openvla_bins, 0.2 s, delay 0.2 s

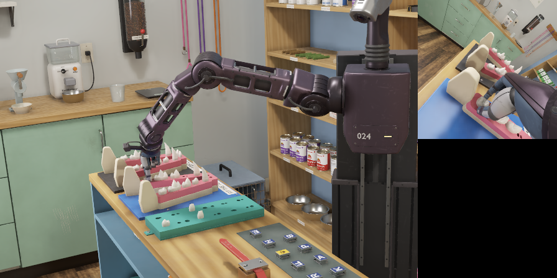R -195 120 1982, 5 96 27, -22 -25 94, 9, tips 13 24 105, 13 54 106, 6 37 58, -8 34 51, -18 33 46. Base. Camera 712, -5 -96 -27

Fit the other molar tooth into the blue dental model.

128 123 126 128 128 128 65 128 126 127 128 131 127 128 127 130 128 127 130 128 128 129 128 128 128
